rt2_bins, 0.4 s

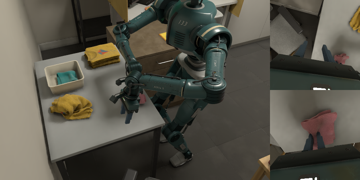R 385 86 47, -1 -1 -100, 4 -100 1, 14. L 512 282 161, 21 -1 -98, -2 -100 1, 51. Base. Camera 745 963 988, -28 -68 -68, -92 38 0

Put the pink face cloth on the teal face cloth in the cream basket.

0 134 120 159 127 125 146 240 128 128 128 128 128 128 137 128 128 128
